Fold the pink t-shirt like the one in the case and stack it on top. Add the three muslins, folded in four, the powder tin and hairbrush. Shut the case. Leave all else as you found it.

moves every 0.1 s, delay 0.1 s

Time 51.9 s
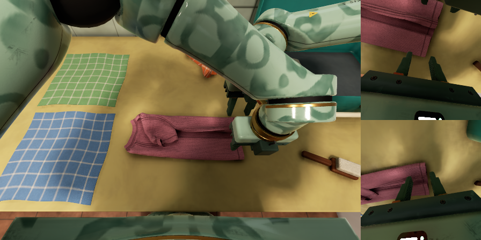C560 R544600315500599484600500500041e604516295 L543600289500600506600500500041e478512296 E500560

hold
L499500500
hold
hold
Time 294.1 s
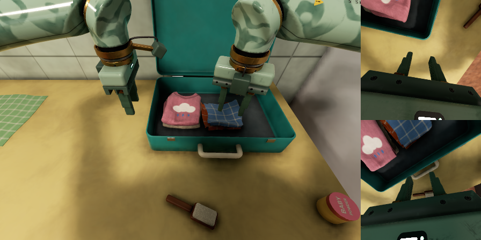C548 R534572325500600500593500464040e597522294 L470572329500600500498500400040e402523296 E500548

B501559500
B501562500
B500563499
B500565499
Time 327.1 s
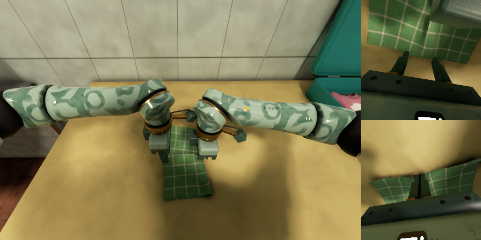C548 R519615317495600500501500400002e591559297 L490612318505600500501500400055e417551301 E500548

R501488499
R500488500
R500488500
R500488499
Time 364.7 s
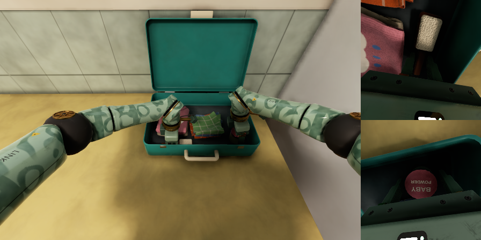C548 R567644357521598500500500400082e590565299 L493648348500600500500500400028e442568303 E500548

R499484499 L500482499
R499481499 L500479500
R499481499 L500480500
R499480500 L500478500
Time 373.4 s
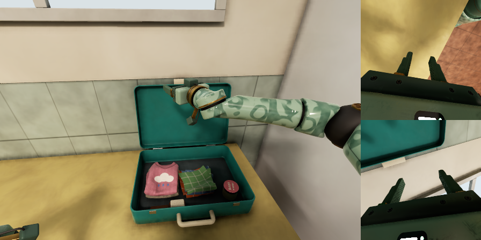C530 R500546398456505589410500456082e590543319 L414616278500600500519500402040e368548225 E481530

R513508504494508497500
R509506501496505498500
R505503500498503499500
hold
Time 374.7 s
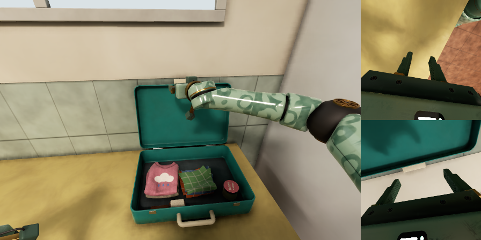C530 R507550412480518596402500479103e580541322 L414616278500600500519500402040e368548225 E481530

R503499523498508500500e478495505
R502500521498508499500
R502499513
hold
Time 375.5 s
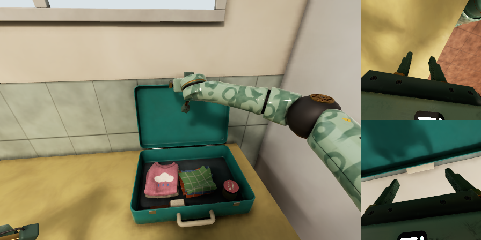C530 R508550422490521597401500489110e571540324 L414616278500600500519500402040e368548225 E481530

R499503516
R500503515
R499502515
R499503515
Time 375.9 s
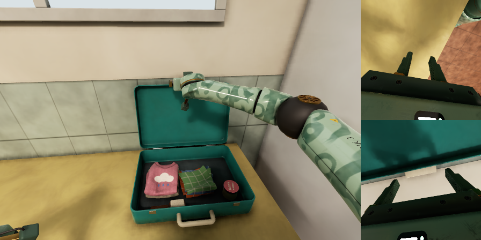C530 R507551429490521597401500489110e564541325 L414616278500600500519500402040e368548225 E481530

R499503515
R499503514
R500501508
hold
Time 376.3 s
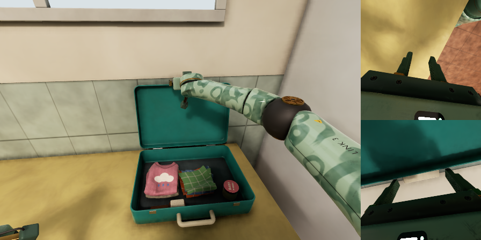C530 R507553435490521597401500489110e558541325 L414616278500600500519500402040e368548224 E481530

hold
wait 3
R500500500
R499500500
hold
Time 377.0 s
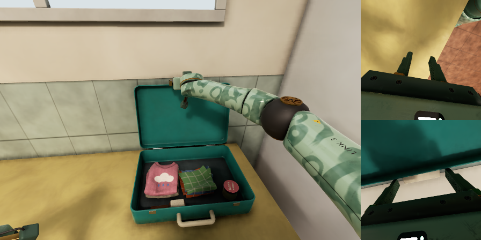C530 R507553435490521597401500489110e558541325 L414616278500600500519500402040e368548225 E481530

hold
hold
R500500505
R500501510
R500502512
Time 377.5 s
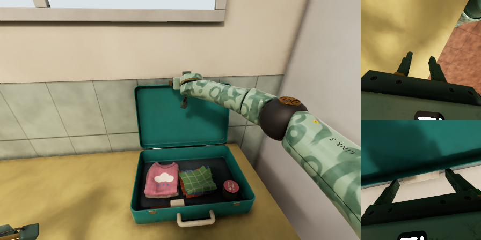C530 R507553437490521597401500489110e554542325 L414616278500600500519500402040e368548225 E481530

R500501511
hold
hold
hold
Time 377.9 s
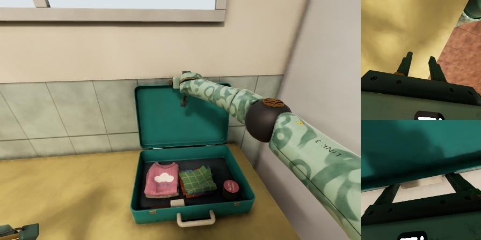C530 R507553441489521597401500489110e549542325 L414616278500600500519500402040e368548225 E481530

R501500500
R500500500500500500493
hold
R500499499500500500493
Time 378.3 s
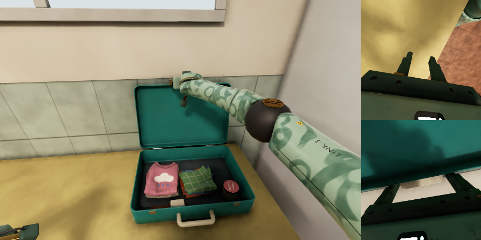C530 R507554441490521597401500489103e549542325 L414616278500600500519500402040e368548225 E481530

hold
R501499500500500500493
hold
R501499499501501500493
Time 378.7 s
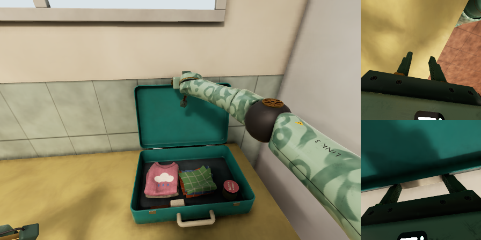C530 R507554441489521597401500489091e549542325 L414616278500600500519500402040e368548225 E481530

hold
hold
hold
R501499500500501500493
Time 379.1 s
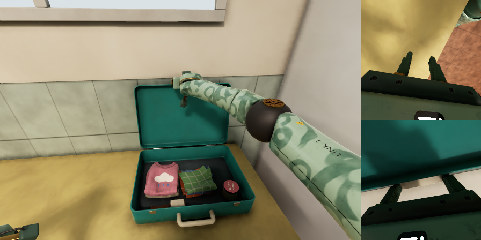C530 R507554441489521597401500489090e549542325 L414616278500600500519500402040e368548225 E481530

R501499500500501500504
hold
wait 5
R502499499
hold
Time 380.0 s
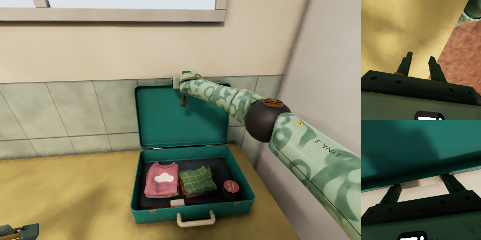C530 R507554441490521597401500489090e549542325 L414616278500600500519500402040e368548225 E481530

hold
R503497494
R503496488e521494502
R504495485
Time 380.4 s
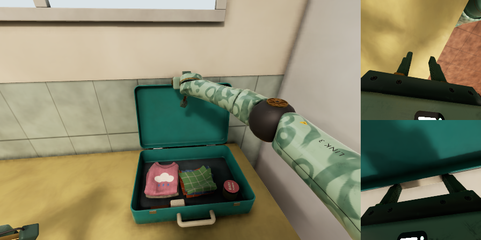C530 R507553438490520597400500490090e554541325 L414616278500600500519500402040e368548224 E481530

R504495484
R504495482
R504495481
R505495479
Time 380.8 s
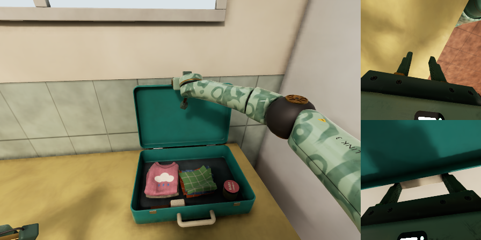C530 R508551432492520598400500492090e561540325 L414616278500600500519500402040e368548224 E481530

R505495477
R505495475
R505496474e523496496
R505496473
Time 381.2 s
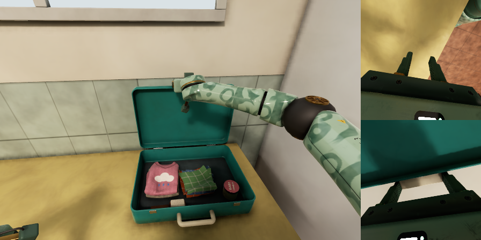C530 R509550422492520598400500492090e570541324 L414616278500600500519500402040e368548224 E481530

R506497472499498499500
R505498472498497499500
R505499472
R504500472497498499500e517496495
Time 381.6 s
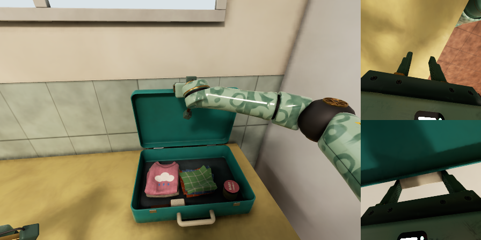C530 R510551408492521597400500491090e580541322 L414616278500600500519500402040e368548224 E481530

R504500472496498499500e516495495
R505501471e516498495
R505502471497498499500e515498495
R505503472497498499500
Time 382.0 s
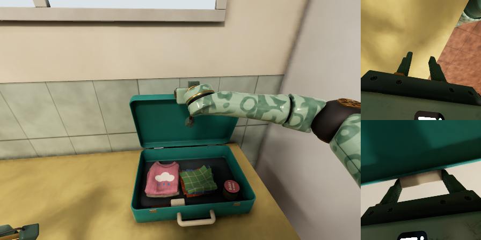C530 R512553397491525596400500491090e585541321 L414616278500600500519500402040e368548224 E481530

R505504472497498500500
R504505473497498500500
R504506474496499499500
R504506477496499500500
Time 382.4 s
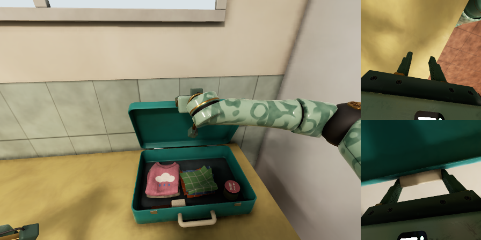C530 R513557386491529595400500491090e589542319 L414616278500600500519500402040e368548224 E481530

R504505480497499500500
R503502486
R503499494
hold
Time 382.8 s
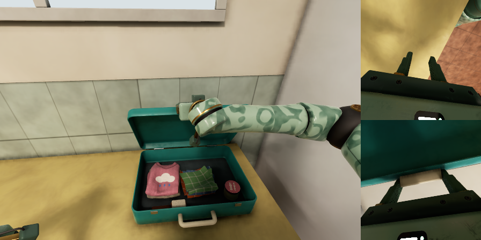C530 R513559381491531595400500490090e590543319 L414616278500600500519500402040e368548224 E481530

R502497498
hold
R502498497
R502501492499499500500
R503505486498499500500e504498498
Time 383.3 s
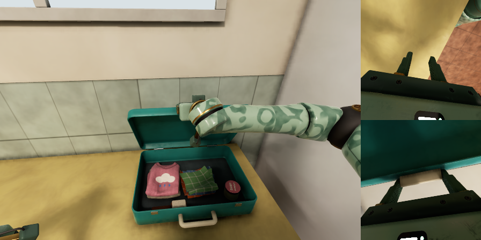C530 R513559379491531595400500490090e590544319 L414616278500600500519500402040e368548224 E481530

R503508482497499500500e504498498
R504509480496500500500
R504511479496500500500
R504512479496499500500
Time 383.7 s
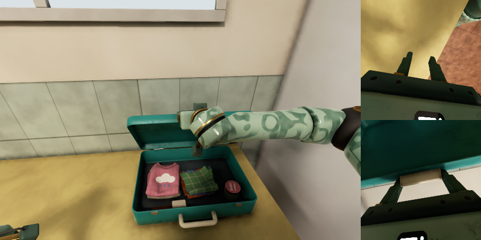C530 R514564372491534593400500491090e591544318 L414616278500600500519500402040e368548224 E481530

R504514477495499499500
R504516477495498499500
R503516478495499499500
R503517478495499499500
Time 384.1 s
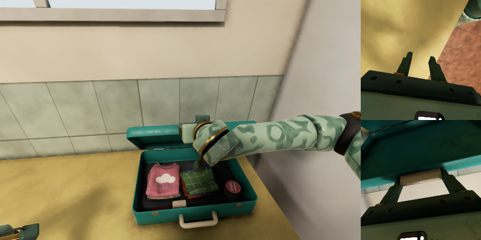C530 R515571362491540591400500490090e592548318 L414616278500600500519500402040e368548225 E481530

R503517479495499499500e501504499
R503518479496499499500e501502500
R503519480496499499500e500505500
R503519481495499499500
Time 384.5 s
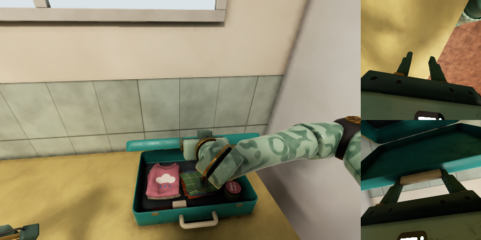C530 R516579354491544590400500490090e592550318 L414616278500600500519500402040e368548224 E481530

R503520482495499499500
R502520482496499499500
R502521483496499499500
R502522483496499499500
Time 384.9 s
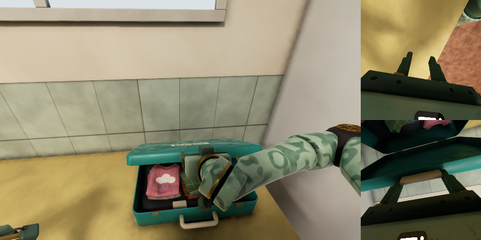C530 R517589347491548587400500490090e591556317 L414616278500600500519500402040e368548224 E481530

R502522484496499499500
R502522485
R502523485e498512498
R502523486498499500500e497510498
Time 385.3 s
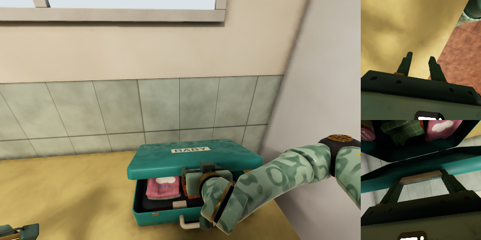C530 R517597342491549586400500490090e590561317 L414616278500600500519500402040e368548224 E481530

R501523488e498510498
R501523490e498511497
R500522491e498509498
R500521493
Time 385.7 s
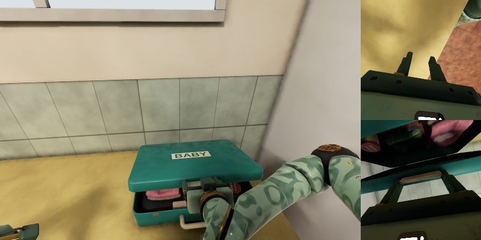C530 R518608337491550586401500490090e589568316 L414616278500600500519500402040e368548225 E481530

R500519494e500512495
R500519495e502515493
R500518496498500500500e501513494
R500517497e501511494
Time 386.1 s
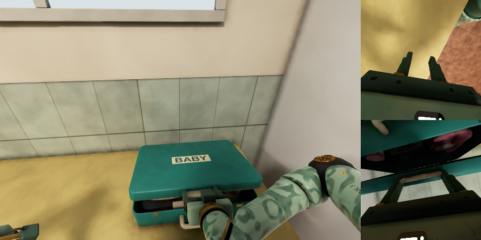C530 R518616335491550586401500490090e589574313 L414616278500600500519500402040e368548225 E481530

R500515498e502510494
R500514498e502509495
R500514499
R500512499
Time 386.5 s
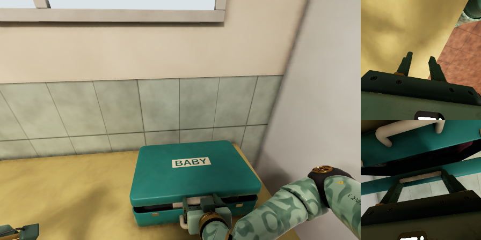C530 R518623334491549587401500490090e589579310 L414616279500600500519500402040e368548225 E481530

R499507500498500500500
R499503501
hold
hold
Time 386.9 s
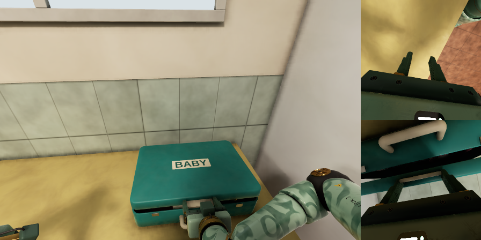C530 R518625333491550586401500490090e589580310 L414616278500600500519500402040e368548225 E481530

R499504501
R500508500
R500509500
R500509500
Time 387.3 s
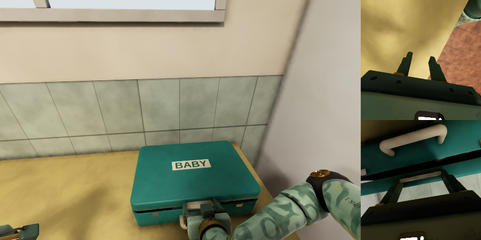C530 R518627333491550586401500490090e589581310 L414616278500600500519500402040e368548225 E481530

R500507500e502506496
R500506500e503506495
R500505500
R500504500
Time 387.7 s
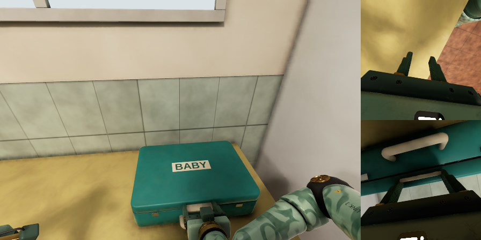C530 R518630332491549587401500490090e589584308 L414616278500600500519500402040e368548225 E481530

hold
hold
hold
hold
R500500500500500500520
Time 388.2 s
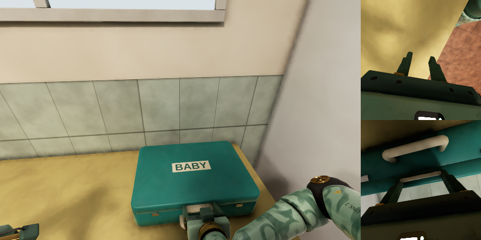C530 R518631332491550586401500490090e589584308 L414616278500600500519500402040e368548225 E481530

hold
hold
R500499500
hold
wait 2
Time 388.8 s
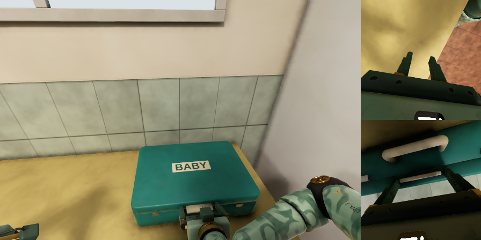C530 R518631332491550586401500490110e589584308 L414616278500600500519500402040e368548225 E481530

hold
hold
R500500501
hold
R500500501
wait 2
R501499494
R501499488
R502499484
R502498484e505513488
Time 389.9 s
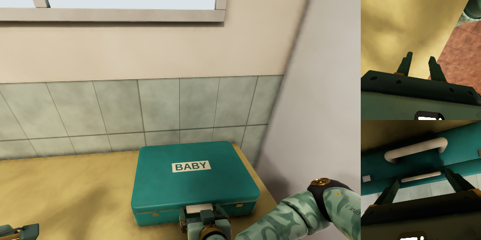C530 R519631330491550586401500490110e589585306 L414616278500600500519500402040e368548225 E481530

R502498485e505514487
R502499485e504513488
R501499491e503508492
R500499497e501503497
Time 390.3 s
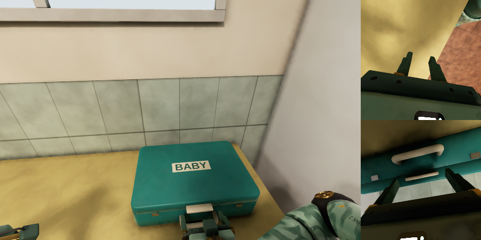C530 R519630322491550586401500490110e591592300 L414616278500600500519500402040e368548225 E481530

Re501500500
hold
B499500501
B491501501
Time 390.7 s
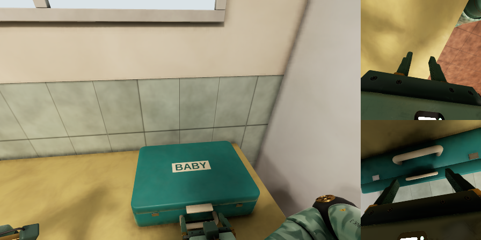C530 R519630322491550586401500490110e591592300 L414616278500600500519500402040e368548225 E481530

B476502500
B462502500
B453503500
B450504500
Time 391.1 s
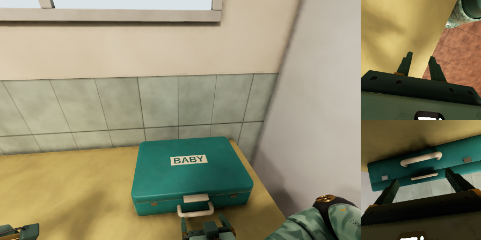C530 R519630322491550586401500490110e591592301 L414616279500600500519500402040e368548225 E481530

B453503500
B461502500
B475502500
hold
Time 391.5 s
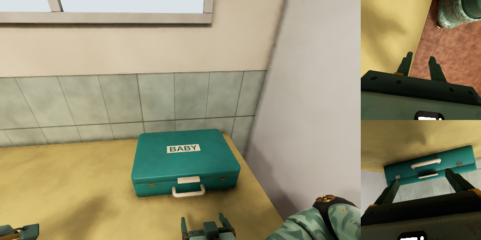C530 R519630323491550586401500490110e590592302 L414616279500600500519500402040e368548226 E481530

R498501503499500500500
hold
hold
R501499498
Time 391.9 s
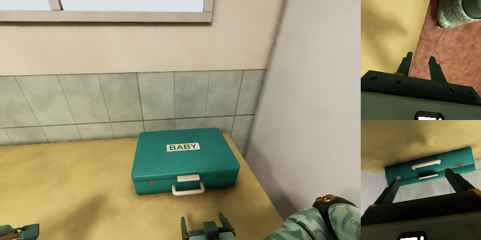C530 R519630322491550586401500490110e591592300 L414616278500600500519500402040e368548225 E481530

hold
hold
hold
hold
